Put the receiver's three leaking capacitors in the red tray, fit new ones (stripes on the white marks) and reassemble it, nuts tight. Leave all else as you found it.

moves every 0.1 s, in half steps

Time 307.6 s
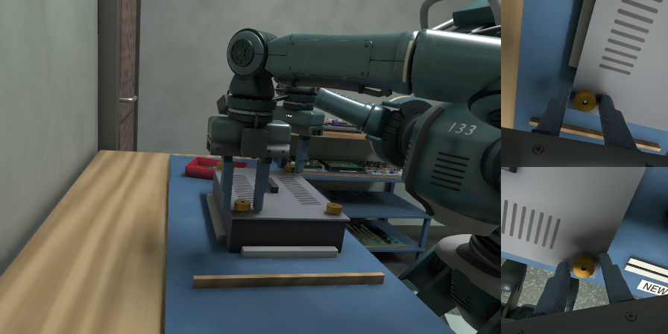C514 R524548448500600500423500564037e529507522 L499549382500600500594500535037e564495345

R502500499500394500463 L501500502499396498463
R499500498500434500500 L498500501500432500500e504484509
R500500500500476500500 L500500500
hold
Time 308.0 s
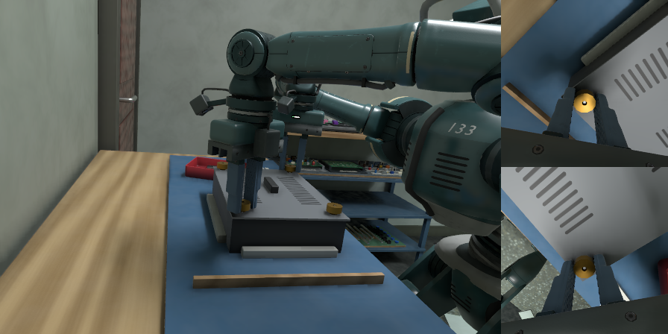C514 R524548448500600500402500519024e529509521 L499549382500600500565500576024e565492347

hold
hold
R500500500500508500500 L500500500500508500500
R500500500500548500500e505486504 L500500500500546500500
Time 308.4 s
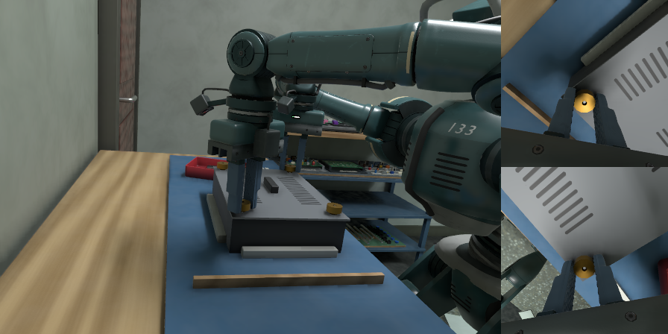C514 R524548448500600500402500521024e529509521 L499549382500600500567500574023e565493347

R500500500500590500500 L500500500500590500500
R500500500500610500500 L499500498500610500500
R501500502500612500500e507480503 L499500498501612502500
R501500502500614500500 L499500498501614502500
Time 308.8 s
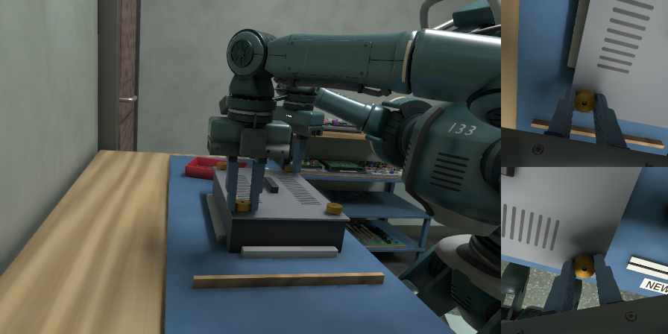C514 R524548448500600500442500581024e530505522 L499549382500600500600500509023e564496345

R501500502500614500500 L499498498501614502500
R501500502500612500500e510476500 L499498498500612500500
R501500502503614500500 L499498498501614502500
R501500502503616500500 L499498498501616502500
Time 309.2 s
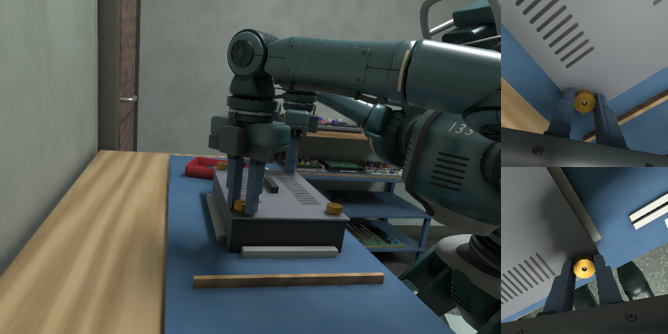C514 R524548448500600500523500597024e532501523 L499549382500600500573500431023e563499344

R500500503503614500500e510476500 L499498498501614502500
R500500503503612500500 L499498498503612500500
R500500503503614500500 L499498498503614500500e498508497
R500500503502614499500 L497498500501614502500
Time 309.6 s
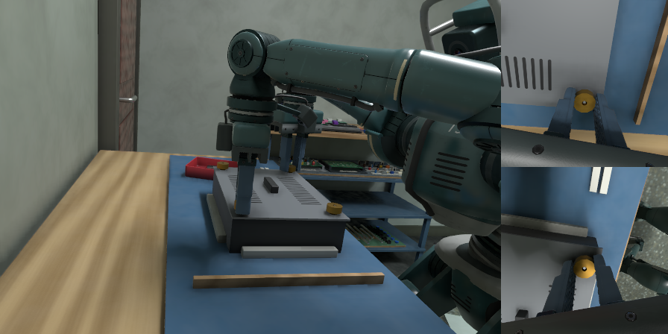C514 R524548448500600499589501546024e534496523 L499549382500600500495500400023e562502343

R500500503502612499500e513472498 L497498500501612502500
R500500503502612499500 L497498500503612500500
R500500503502616499500 L497498500503614500500
R501500504502616499500e515472494 L497498500503614500500
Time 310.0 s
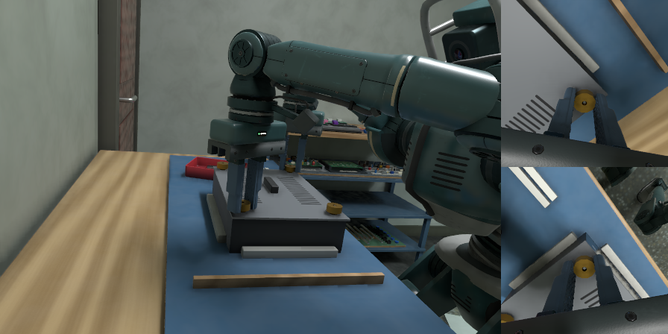C514 R524548448499600499593500464024e536491522 L499550382500600499423500437023e562505342

R501500504502614499500 L497498500502614499500
R501500504502612499500 L497498500502614499500
R501500504502614499500e517468490 L497496500502614499500
R502500503502614499500 L499496498502612499500
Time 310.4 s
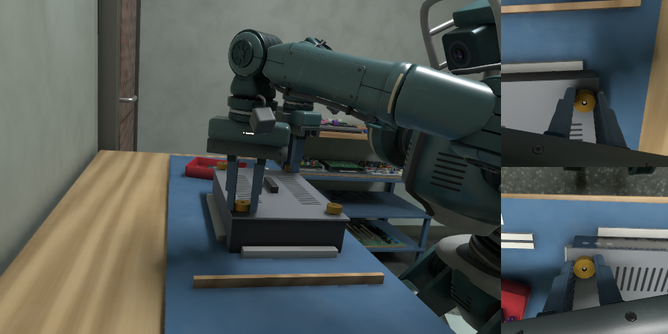C514 R524548448499600499535500406024e540484521 L499550382500600500402500517023e561507342

R502500503502612499500 L499496498502612499500
R501500504502612499500e521468488 L497496500500614500500e500502503
R501500504502614499500 L497496500500614500500
R501500504502614499500 L497496500500612500500
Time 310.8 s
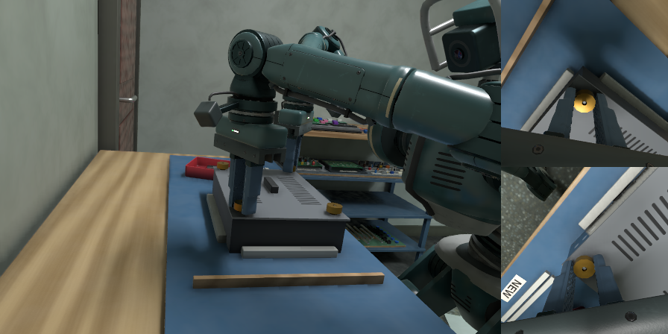C514 R524548448499600500452499412024e545477518 L499550382500600500448500586023e561509342

R501500504502612499500e527466483 L499496498500612500500
R501500504502612499500 L499496498500612500500
R501500504502604499500 L499496498500604500500
R501500504502566499500 L499496498500566500500
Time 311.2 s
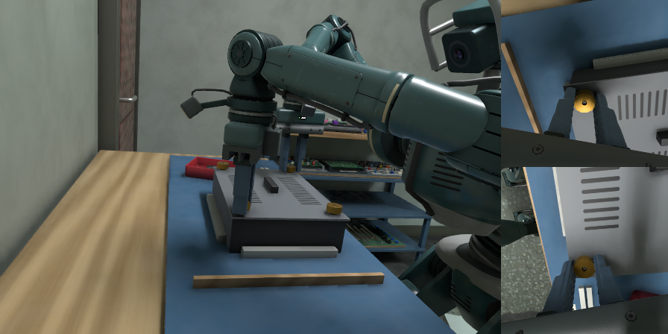C514 R525548448500600499403499475024e550471515 L499550382500600500527500596023e560510342

R501500504502526499500 L499496498500526500500
hold
hold
R500500503502498499510 L499496498500498500510
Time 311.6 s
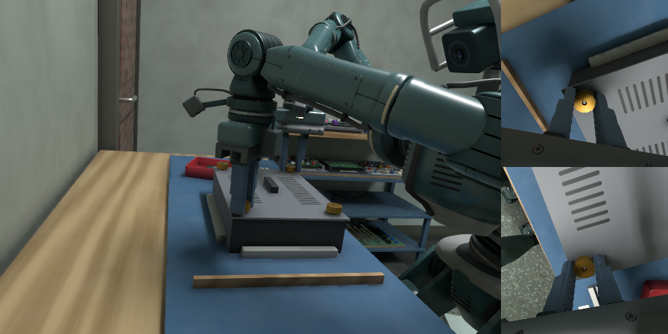C514 R525548448500600499401499486024e551470514 L499550382500600500538500592023e560511342

R500500503502498499507 L499496498500498500507
hold
hold
R500500500500492500506 L498500501500492500507
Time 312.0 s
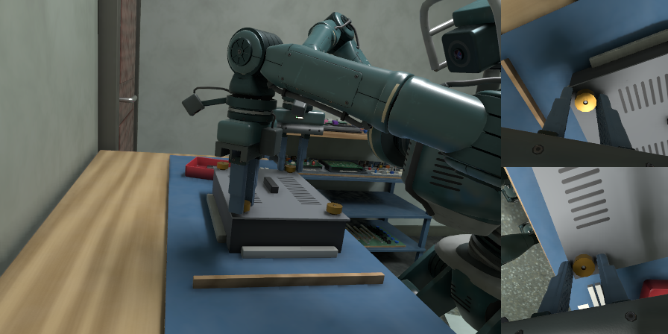C514 R524548448500600500401500486031e551470514 L499549382500600500537500593030e560511342

R500500500500452500500 L500500500500452500500
R500500500500410500500 L500500500500410500500e504488499
R500500500499390498500 L500500500500390500500
R502500499499388498500 L500500500500388500500
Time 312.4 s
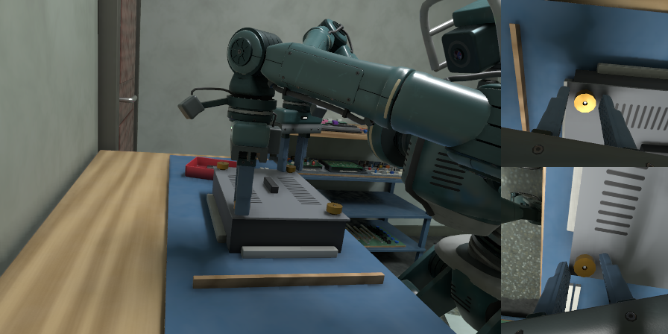C514 R524548448500600500424500436037e547475517 L499549382500600500483500598037e561509342

R500500500499388498500e478528513 L500502500500388500500
R500500500500388500500 L500500500500388500500
R500500500500386500500 L500498500500386500500
R502502499499388498500 L500500500500386500500
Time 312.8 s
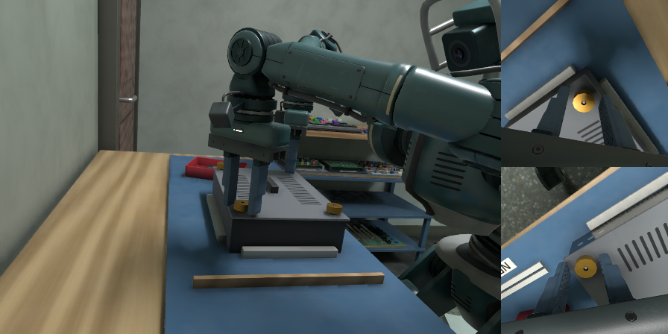C514 R525548448500600500498500400037e542482520 L499549382500600500415500553037e561507342

R500500500499386498500 L500502500500386500500
R500500500498386501500e486526508 L501500502500386500500
R500500500498386501500 L501500502500386500500e504486502
R500500500499384498500 L500500500500384500500
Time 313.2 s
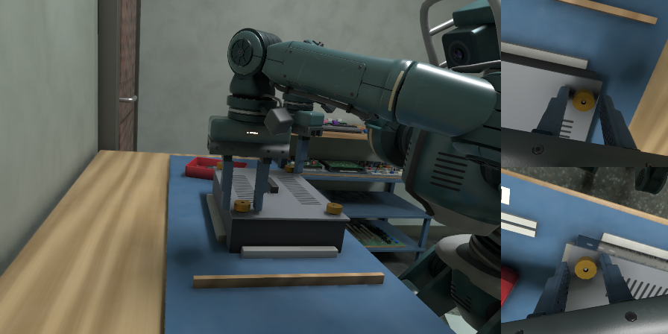C514 R525548448500600500574500432037e538488522 L499549382500600500405500470037e562506342

R500500500500386497500 L500500500500386500500
R500500500500386500500e487524502 L500500500500386500500
R502500499500388500500 L500500500500388500500
R502500499499386498500 L500500500500386500500
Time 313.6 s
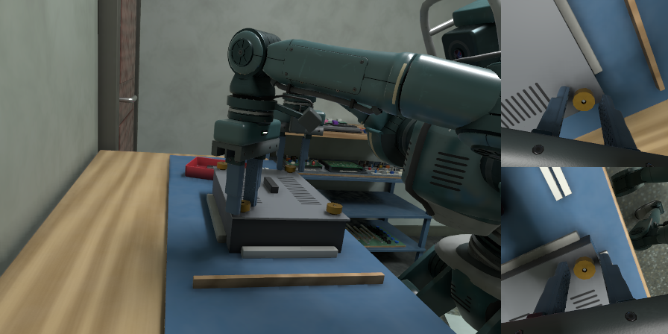C514 R525548448500600500599500511037e535494522 L499549382500600500459500409037e562503342

R499500498499388498500e490522503 L500500500500386500500
R498500501500386500500 L500500500500386500500
R500500500500386500500 L501500502500386500500e505480507
R500502500499388498500 L500500500499388498500
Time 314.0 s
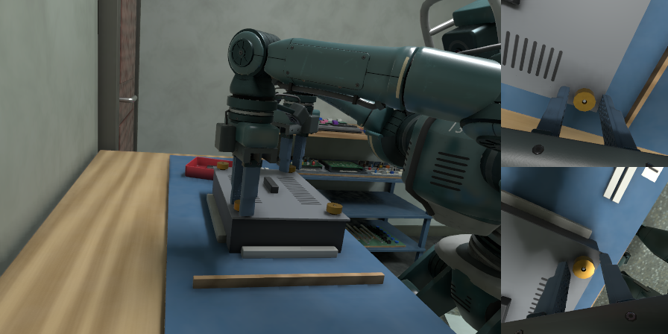C514 R525548448500600501558500582037e532499522 L499549382500600500542500409037e563501343

R500500500499386498500e493520500 L500500500499386498500
R500500500500384500500 L500500500500386500500
R500500497500386500500 L502500499500386500500
R502500499500388500500e492518499 L502500499500386500500
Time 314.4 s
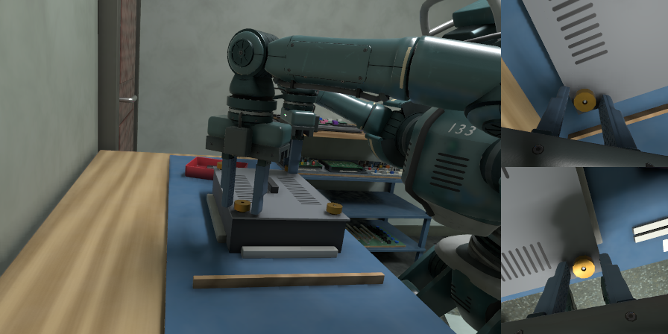C514 R525548448500600500477500597037e530504522 L499549382500600500596500471037e564498344

R500500500499386498500 L500500500500386500500
R500500500499386498500 L500500500499386498500
R500500500500388500500e496516501 L500502500499386498500
R500500500500392500464 L500500500500392500463
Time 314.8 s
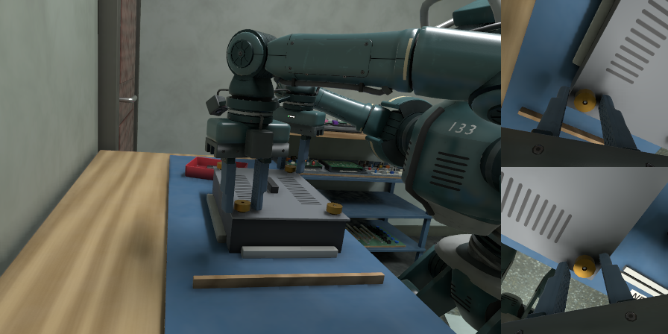C514 R524548448500600500411500547037e529508522 L499550382500600500584500554037e564494346

R500500500500434500500 L500498500500436500500
R500500500500476500500 L500500500500476500500
R500500500
R500500500500500500500
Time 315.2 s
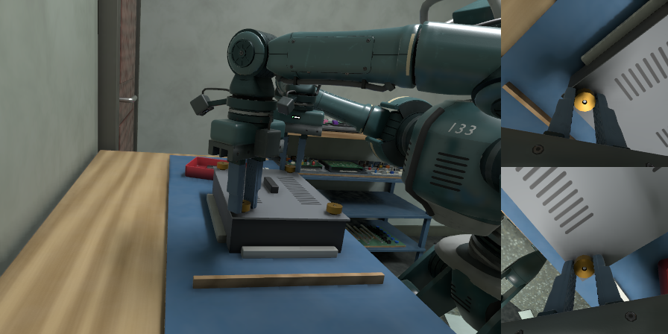C514 R524548448500600500402500519022e529509521 L499549382500600500565500576023e565493346

hold
R500500500500508500500 L500502500500508500500
R500500500500548500500 L498502501500548500500
R500500500500590500500e506482505 L498502501500590500500
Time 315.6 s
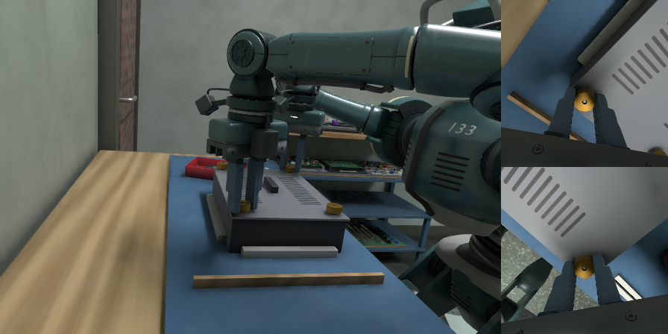C514 R524548448500600500409500542022e529509522 L499549382500600500582500558023e565494346

R500500500500610500500 L498500501500610500500
R500500500500612500500 L500500500501614502500
R500500500501614502500e508478501 L498500501501616502500
R500500500501614502500 L498500501501614502500e499510496
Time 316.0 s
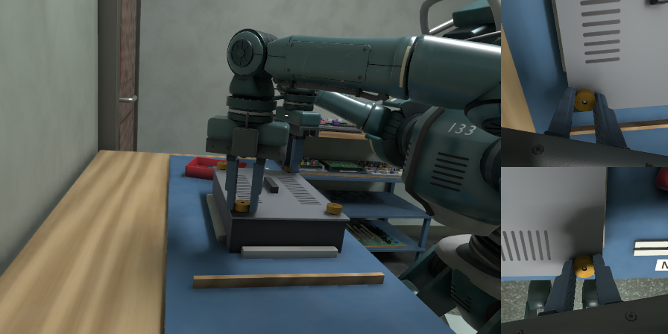C514 R525548448500600500470500596022e530505522 L499549382500600499597500477023e564498344

R500500500501614502500 L498500501503614500500
R500500503503614500500 L500500500503614500500
R500500503503614500500e510474500 L500500500503614500500
R500500503503614500500 L500500500503612500500
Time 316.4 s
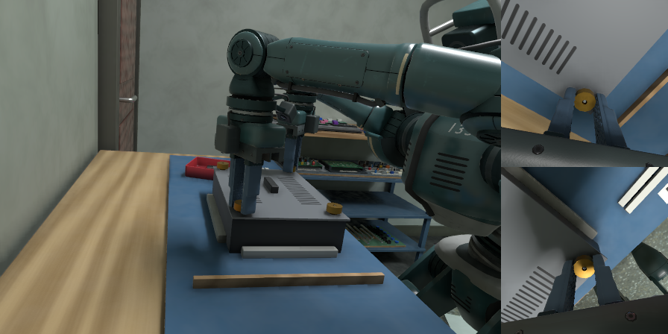C514 R525548448500600499552501585022e532500523 L499549382500600499548499412023e563500344

R500500503503614500500 L500500500503614500500
R500500503503614500500e510474497 L500500500503614500500
R500500503502612499500 L500500500502612499500
R500500503502612499500 L500500500502614499500
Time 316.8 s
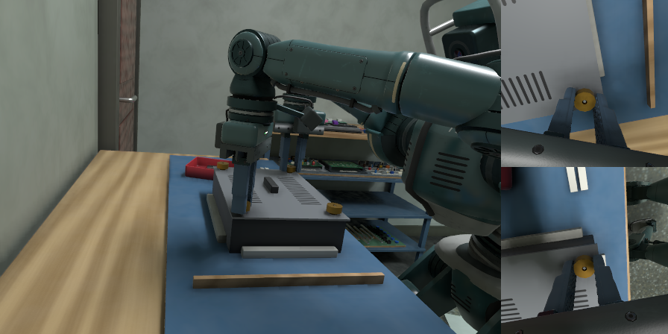C514 R524548448499600499599501517022e534495523 L499550382500600499465499406023e562503343

R501500504502614499500e514472495 L499498498502614499500
R501500504502614499500 L499498498502612499500
R501500504503614498500 L499498498502614499500e499506498
R501500504502612499500 L499498498502614499500
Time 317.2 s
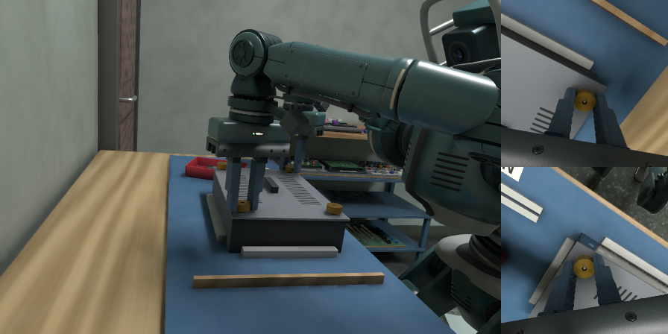C514 R524548448499600499577500437022e537489522 L499550383499600500406499465023e562505342

R501500504502614499500e517470493 L499498498502612499500
R502500503502614499500 L499498498500612500500
R502500503502614499500 L498498497499614498500
R502500503502614499500e520470491 L498498497499614498500
